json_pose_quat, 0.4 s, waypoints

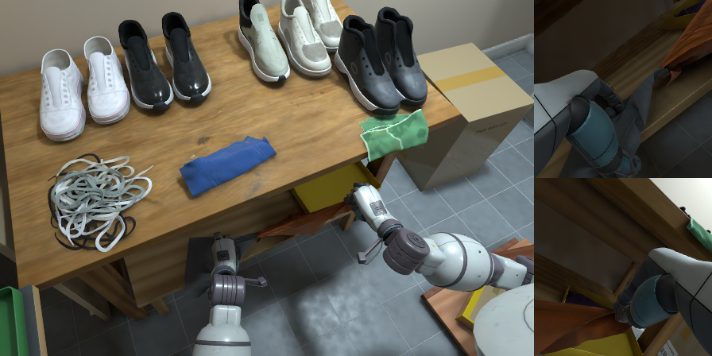R 722 -129 568, 58 -9 -81, 80 -14 59, 0, tips 19 49 154, 30 60 154, 5 62 155. L 790 254 369, 23 -4 -97, -96 18 -23, 80, tips 22 -8 153, 30 -108 155, 6 -109 154. Base. Camera 342 345 1495, 50 -25 -83, -43 -90 1
{"right": {"position": [0.722, -0.129, 0.568], "rotation": [0.234, 0.729, 0.611, 0.201], "gripper": 0.000, "thumb": [0.019, 0.049, 0.154], "index": [0.030, 0.060, 0.154], "middle": [0.005, 0.062, 0.155]}, "left": {"position": [0.790, 0.254, 0.369], "rotation": [0.074, -0.636, 0.763, -0.089], "gripper": 0.080, "thumb": [0.022, -0.008, 0.153], "index": [0.030, -0.108, 0.155], "middle": [0.006, -0.109, 0.154]}, "base": [0.000, 0.000, 0.000]}

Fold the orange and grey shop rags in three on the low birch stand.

{"right": {"position": [0.722, -0.130, 0.568], "rotation": [0.234, 0.729, 0.611, 0.200], "thumb": [0.023, 0.067, 0.147], "index": [0.029, 0.050, 0.150], "middle": [0.006, 0.058, 0.152]}, "left": {"position": [0.792, 0.255, 0.377], "rotation": [0.006, -0.642, 0.767, -0.006], "thumb": [0.022, -0.008, 0.154], "index": [0.029, -0.106, 0.155], "middle": [0.005, -0.109, 0.155]}}
